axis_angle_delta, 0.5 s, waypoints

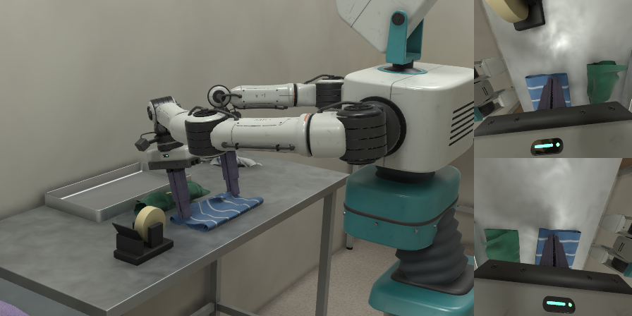R 545 -101 851, -24 4 -97, -97 0 24, 3. L 545 113 850, -24 -4 -97, 97 0 -24, 2. Base. Camera -409 1339 1446, 53 -80 -28, -83 -56 3

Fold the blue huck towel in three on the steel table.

right position: 1.7 0.0 -0.3; rotation: -0.01 -1.00 0.00 11.3; gripper: 2.9
left position: 1.7 0.0 -0.3; rotation: 0.01 -1.00 0.00 11.0; gripper: 2.8
